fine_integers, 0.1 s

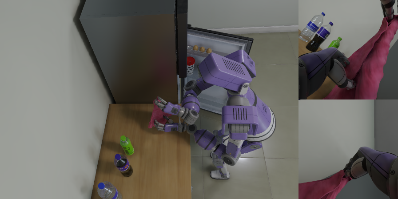R 502 68 1209, 82 -57 -5, 38 48 79, 0, tips 15 39 125, 21 51 126, 9 53 127, -13 47 122. L 506 60 982, 78 -60 -14, -62 -73 -29, 56, tips 15 -12 124, 21 -82 125, 4 -82 125, -13 -83 121. Camera 285 829 2410, 18 -53 -83, -98 -15 -12
50236,6829,120930,11169,11813,2354,0,1464,3906,12516,2134,5062,12574,904,5339,12667,-1253,4679,12204,50630,6018,98197,19611,-10164,18920,5585,1477,-1150,12450,2114,-8235,12509,377,-8235,12537,-1262,-8269,12145

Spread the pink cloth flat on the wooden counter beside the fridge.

50229,6831,120936,11168,11812,2345,0,2149,8409,9869,1812,2358,11078,455,3864,11784,-1253,4674,12204,50618,6031,98188,19612,-10163,18918,5608,1486,-1124,12449,2110,-8256,12509,381,-8243,12532,-1258,-8290,12146
